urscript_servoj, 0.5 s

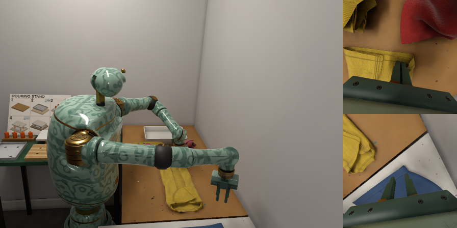R joints 102 7 -109 38 -103 97 -78, 651 -136 142, 0 0 -100, 98 -21 0, 25. L joints 91 61 -109 106 95 -75 -7, 458 325 16, 7 1 -100, 98 20 7, 2. Torso joints 301. Base. Camera 441 -1140 878, -3 94 -34, 100 6 7
servoj([1.7721, 0.1204, -1.8956, 0.6628, -1.8033, 1.6964, -1.3679]) # right
rq_move(197) # right
servoj([1.5849, 1.0587, -1.9099, 1.8490, 1.6648, -1.3051, -0.1269]) # left
rq_move(250) # left
set_torso([0.301])
set_base([0.000, 0.000, 0.0000])

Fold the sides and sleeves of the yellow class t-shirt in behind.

servoj([1.7714, 0.1177, -1.8960, 0.6575, -1.8031, 1.6975, -1.3708]) # right
servoj([1.5811, 1.0546, -1.9094, 1.8429, 1.6531, -1.2996, -0.1259]) # left
rq_move(249) # left
set_base([0.000, 0.000, -0.0001])
